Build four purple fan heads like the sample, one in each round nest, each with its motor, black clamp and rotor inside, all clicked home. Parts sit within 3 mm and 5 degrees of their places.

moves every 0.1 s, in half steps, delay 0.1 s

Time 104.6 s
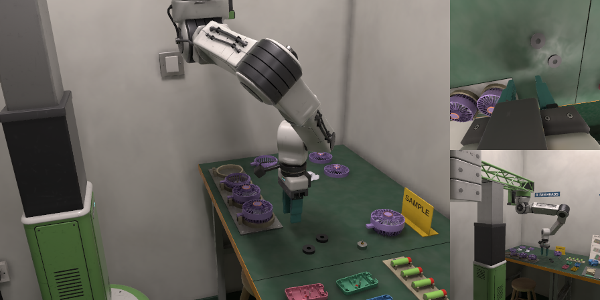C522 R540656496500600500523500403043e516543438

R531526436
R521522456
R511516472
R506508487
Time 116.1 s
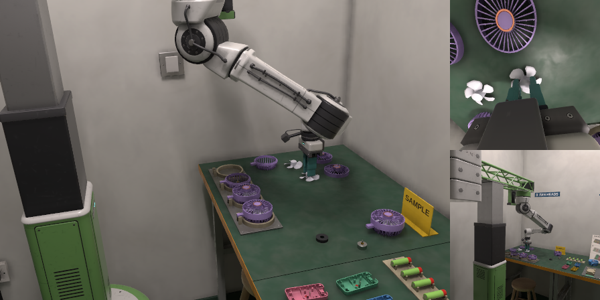C522 R568667587500600500523500403021e561588507

R456464490
R436466485e492502477
R416468482e488510476
R403472478e486512480
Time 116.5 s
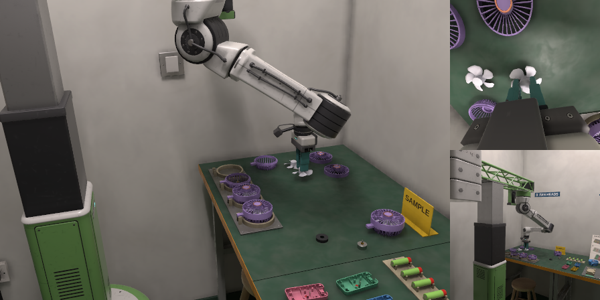C522 R559660585500600500523500403021e560586504

R395476478e487514484
R394480476e486516490
R394486476e485520497
R394490476e482526501
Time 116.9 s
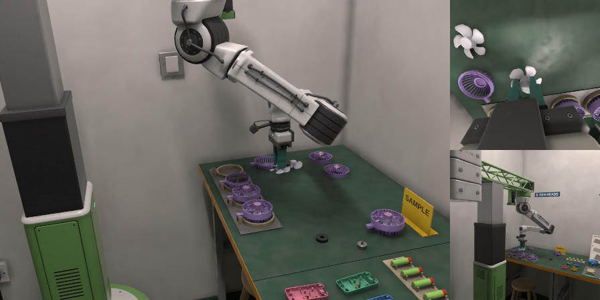C522 R536654580501600500523500403021e557590500

R392492476e481530507
R397496477e480532514
R409502481e480530516
R428506484e482526513
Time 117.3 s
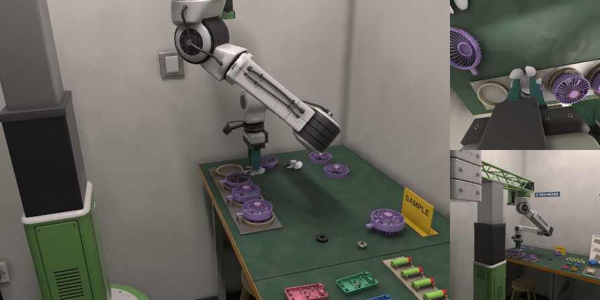C522 R516653576500600500523500403021e553595502

R451510488e485520509
R470512493
R487508496
hold
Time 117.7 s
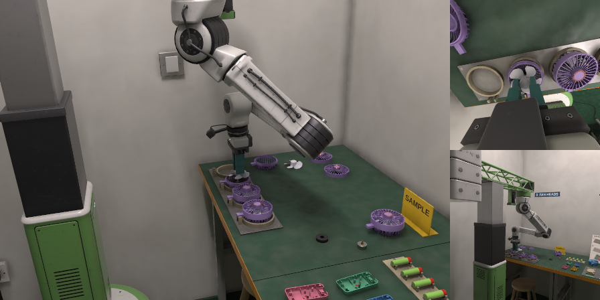C522 R505655573500600500523500403021e550600504

R500500500
hold
hold
R500510500
R500522500
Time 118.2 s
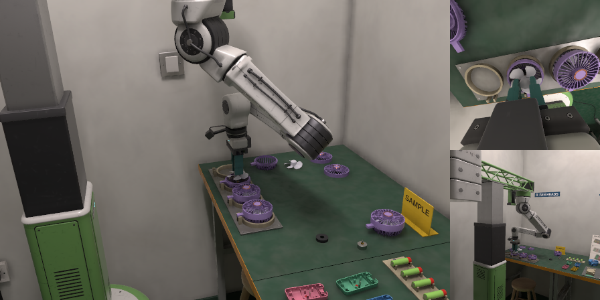C522 R504656573500600500523500403021e550600504

R500522500
R500516500
R500516500
R500518500
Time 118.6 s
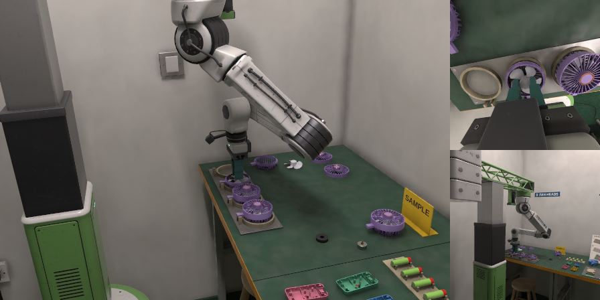C522 R504660573500600500523500403021e550600504

R500520500e493506493
R500526500
hold
hold
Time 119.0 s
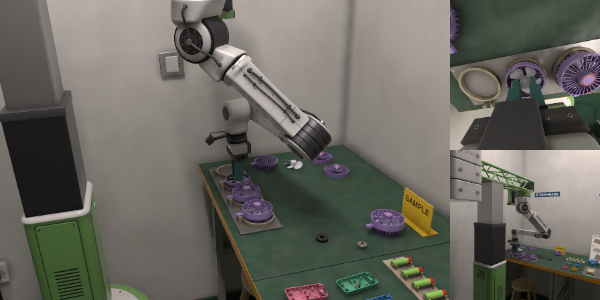C522 R504661573500600500524500403021e549600503

R502512500
R502502500500502500510
R502500500
R500500500
hold
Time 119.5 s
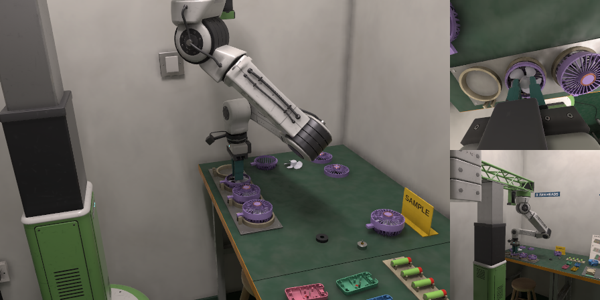C522 R504660573500600500523500403021e550600504

hold
hold
hold
hold
R502480500
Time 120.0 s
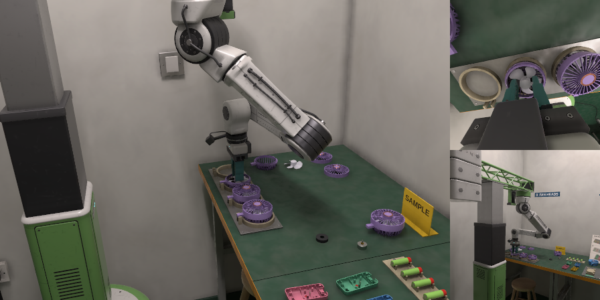C522 R504661573500600500523500403031e549600504

R511464502500500500506e506494499
R538466510e513484494
R568480517e520474488
R594490524e524468488
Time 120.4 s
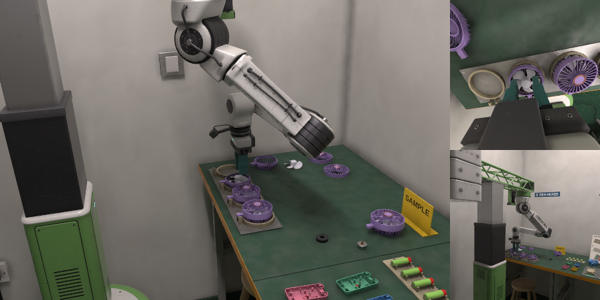C522 R510655575500600500523500403031e551599503

R606496526e525466490
R610500527e525466492
R613504529e522470498
R613506529e519474505
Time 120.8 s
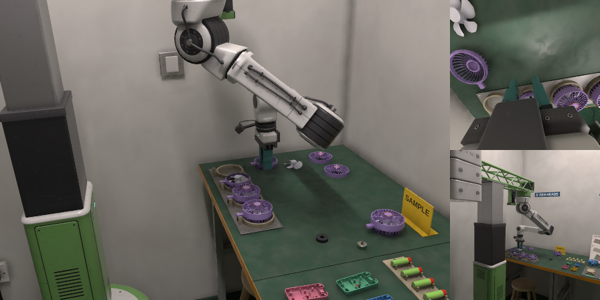C522 R535654581500600500523500403036e557590501

R613506529e520476509
R610508527e519480515
R610508527e518482521
R611510529e517484527
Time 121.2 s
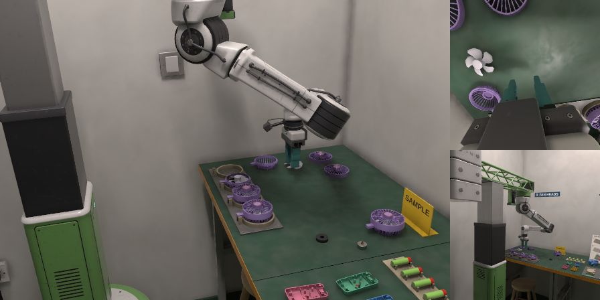C522 R555656586500600500523500403037e560587504

R613510529e518484533
R612512527e517486540
R608514526
R594514524
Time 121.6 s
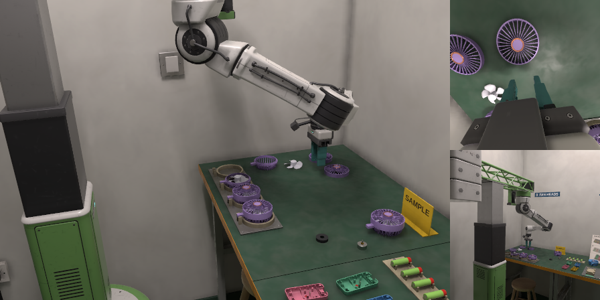C522 R579658592500600499523500403037e564583511

R574514519
R551512513
R532510509
R515506503
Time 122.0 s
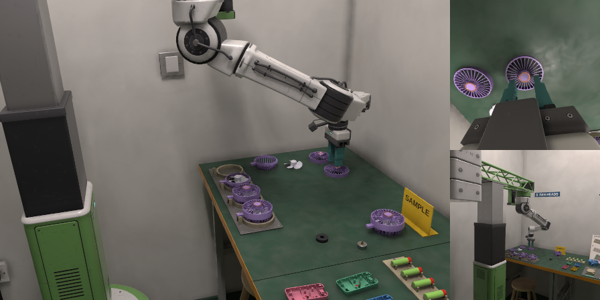C522 R594661595500600499523500403037e566581521

hold
hold
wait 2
R498508500
R498516498
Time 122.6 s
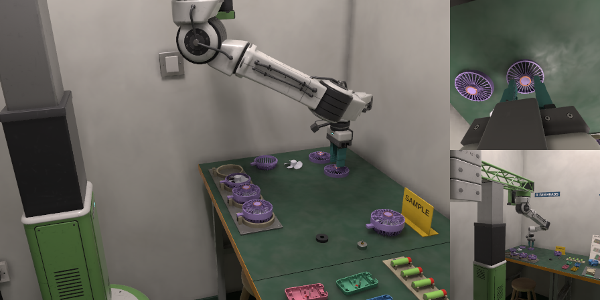C522 R594662596500600500523500403037e566581521

R498518498
R500514500502500500474
R500508500
R500504500500500500500
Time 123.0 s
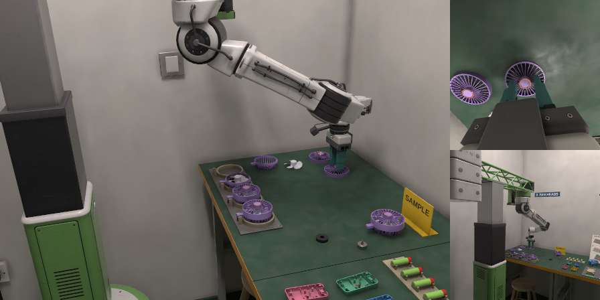C522 R594665596500600500523500403037e566583521

hold
hold
hold
hold
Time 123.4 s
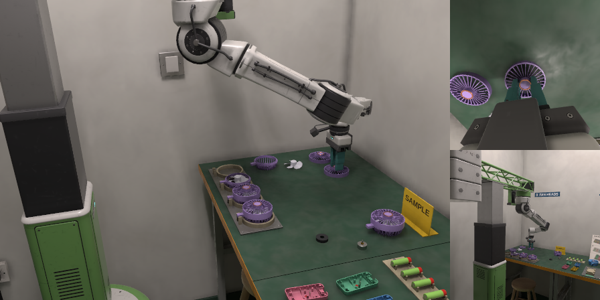C522 R594666596500600500523500403024e565583522

hold
hold
R491484497
R479468494
R455460488e500496464
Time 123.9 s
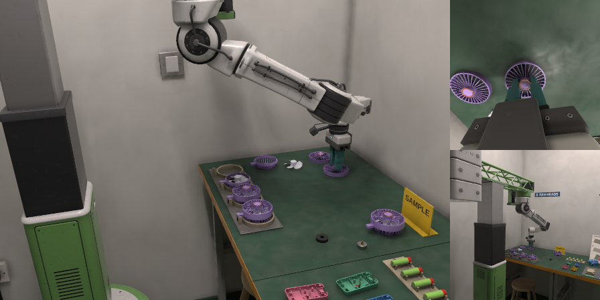C522 R593664595500600500523500403024e566582521

R434462483e494500456
R411466479e492504453
R398470475e490504453
R392476472e487508458
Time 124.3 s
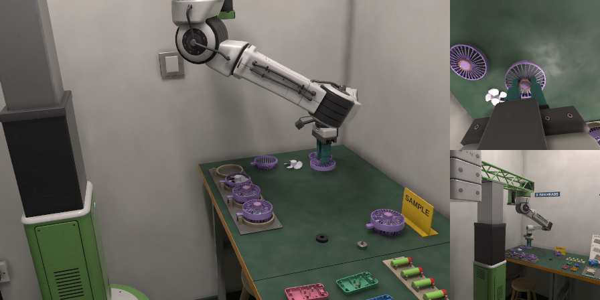C522 R578656592501600500523500403024e565582512

R389480471e486510464
R387484471e485514470
R388486473e484518476
R388488473e483520483
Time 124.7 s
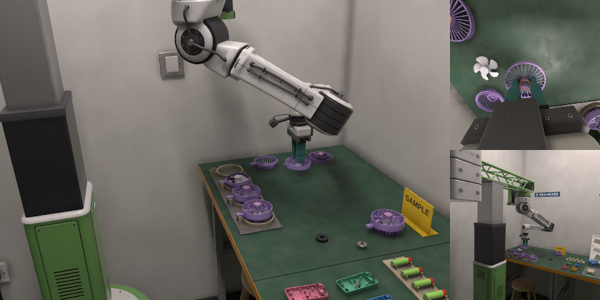C522 R555652586501600500523500403024e562584504

R388492473e482522489
R389494471e483524495
R387496471e482528501
R388498473e479532508
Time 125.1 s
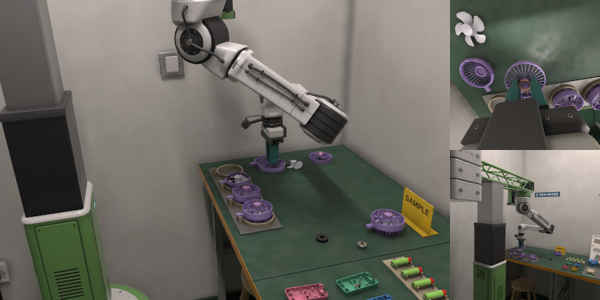C522 R531650580500600500523500403024e558589501

R392502474e476536514
R404506476e478534516
R424508481e480530516
R449510487e486520511
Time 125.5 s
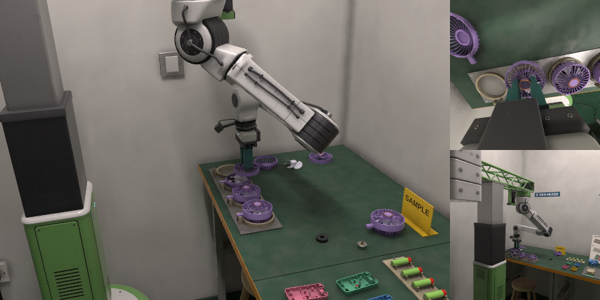C522 R510651575500600500523500403024e554596503

R468512493e489514506
R485508497
hold
hold
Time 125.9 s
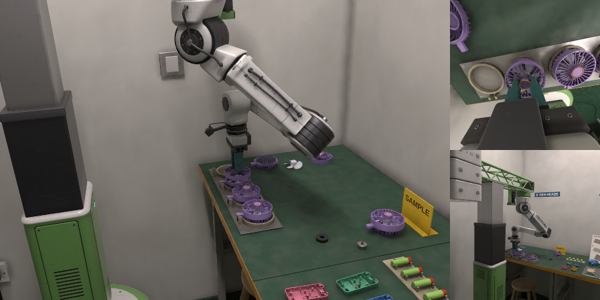C522 R504653573500600500523500403024e551599505

hold
R500508500
R500516500
R500518500
R502516500
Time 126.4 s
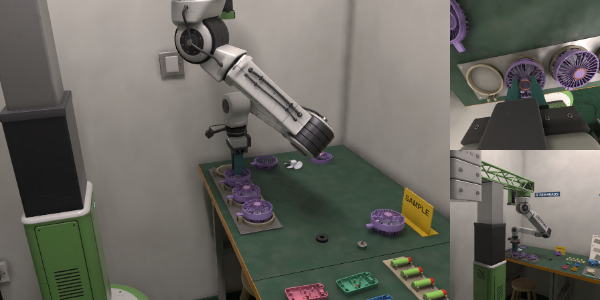C522 R504656573500600500523500403024e551599505

R500516500
R500516500
R500520500e493506495
R500526500
